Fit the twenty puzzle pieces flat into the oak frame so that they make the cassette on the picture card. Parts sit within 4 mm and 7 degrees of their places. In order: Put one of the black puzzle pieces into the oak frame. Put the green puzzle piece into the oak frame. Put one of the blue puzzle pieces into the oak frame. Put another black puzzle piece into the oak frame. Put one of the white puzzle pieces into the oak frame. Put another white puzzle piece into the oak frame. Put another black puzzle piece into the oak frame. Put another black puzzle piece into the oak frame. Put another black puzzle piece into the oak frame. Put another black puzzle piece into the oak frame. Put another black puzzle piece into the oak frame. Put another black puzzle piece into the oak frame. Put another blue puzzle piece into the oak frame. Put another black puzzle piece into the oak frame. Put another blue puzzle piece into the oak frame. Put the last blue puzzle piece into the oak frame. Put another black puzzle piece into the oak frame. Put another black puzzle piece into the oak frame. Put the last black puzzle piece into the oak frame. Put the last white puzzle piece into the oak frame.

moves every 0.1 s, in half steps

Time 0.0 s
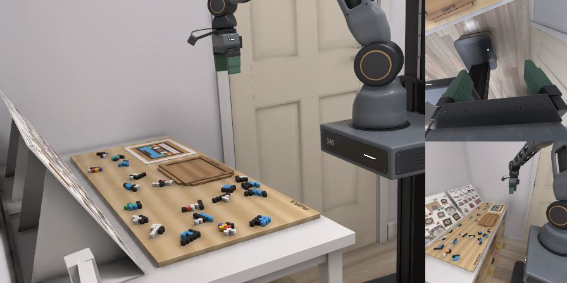C515 R508544619499600500466500594094e580468583

hold
B500500497
B500500490
B500500480
B500500469
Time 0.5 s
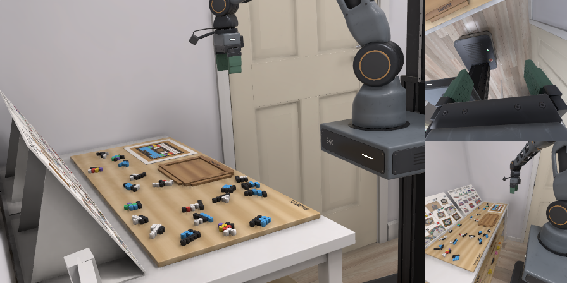C515 R510544623499600500470500595094e580468584

R501500501 B500500459
B500500450
B500500442
B500500435
R500500503 B500500429
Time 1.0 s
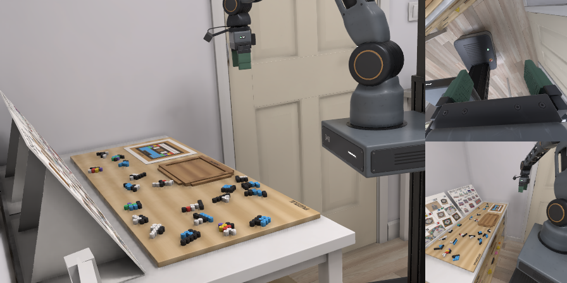C515 R522544644499600500489500599094e583468591

B500500424
B500500420
B500500417
B500500415
B500500415
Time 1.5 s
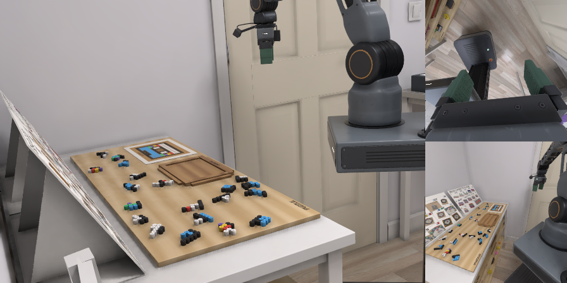C515 R546544670499600500519500598094e589468601

B500500416
B500500418
B500500421
B500500427
B500500434
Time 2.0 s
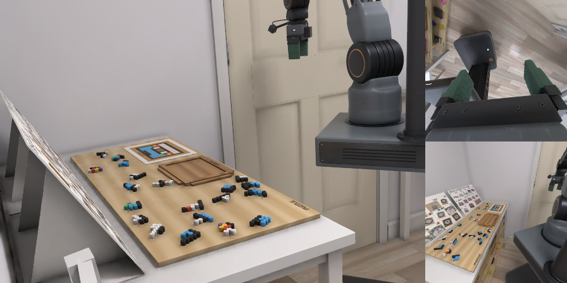C515 R573544686499600500543500590094e598468609

B500500441
R499500499 B500500448
B500500457
B500500466
B500500477
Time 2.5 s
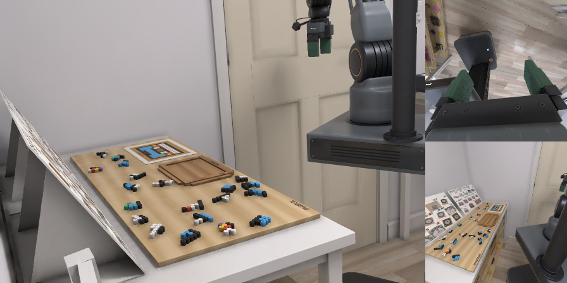C515 R595544693499600500559500581094e605468613

B500500487
R497500500 B503500496
B514500500
B530500501
B545500500
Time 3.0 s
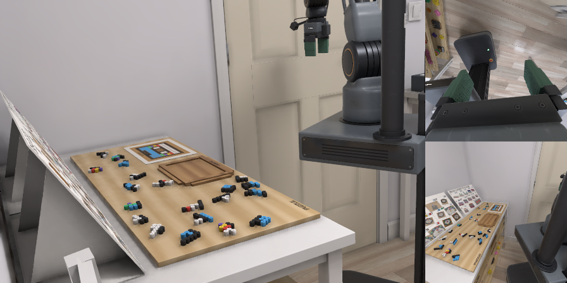C515 R590544698499600501560500580094e601468616

B553500500
B555500500
B549500500
B537500499
B521500499
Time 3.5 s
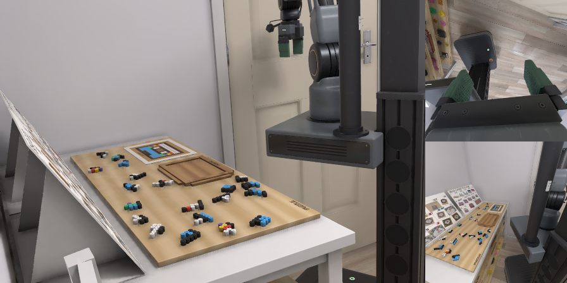C515 R570544713500600500561500580094e581468632

B507500502
B502500509
B503500519
B505500529
R497500500 B507500539
